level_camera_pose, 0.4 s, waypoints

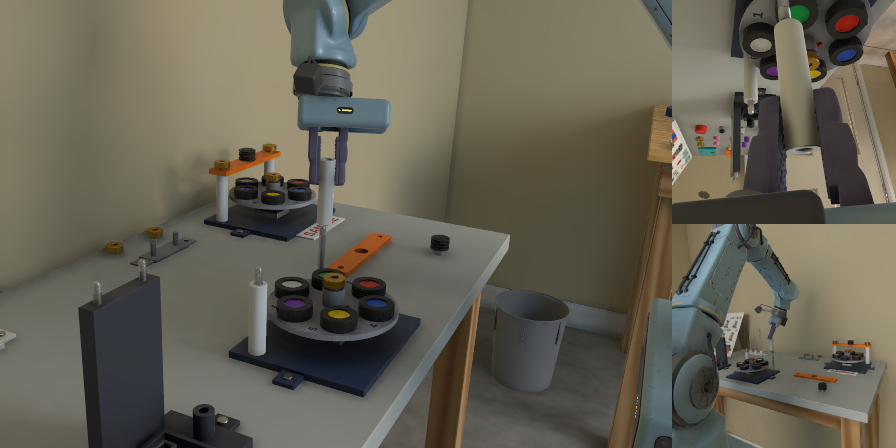R -8 200 766, 2 92 -40, 100 1 6, 16. Base. Camera 367, 2 32 95, 100 -5 0
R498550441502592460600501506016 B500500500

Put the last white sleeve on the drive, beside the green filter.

R498559442502592460600501506009
